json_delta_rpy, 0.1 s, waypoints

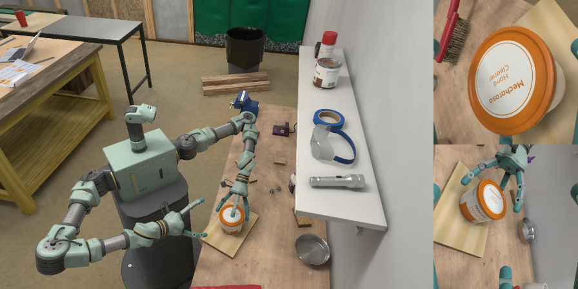R 360 86 220, -7 94 -32, 85 23 48, 142, tips 0 -82 147, 71 41 147, -71 41 147. L 366 268 104, 47 -65 -60, -88 -39 -27, 142, tips 0 82 147, 71 -41 147, -71 -41 147. Camera 995 -237 1213, -63 42 -65, 54 84 1

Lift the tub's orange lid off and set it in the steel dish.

{"right": {"position": {"x": -6.6, "y": 30.6, "z": -44.0}, "rotation": {"roll": 1.6, "pitch": 0.3, "yaw": -7.7}, "thumb": {"thumb_x": 0.0, "thumb_y": 0.1, "thumb_z": 0.0}, "middle": {"middle_x": 0.1, "middle_y": 0.0, "middle_z": 0.0}}, "left": {"position": {"x": 3.1, "y": 2.5, "z": 9.2}, "rotation": {"roll": 14.6, "pitch": 13.8, "yaw": 3.4}, "thumb": {"thumb_x": 0.0, "thumb_y": -0.1, "thumb_z": 0.0}, "middle": {"middle_x": -0.1, "middle_y": 0.0, "middle_z": -0.1}}}
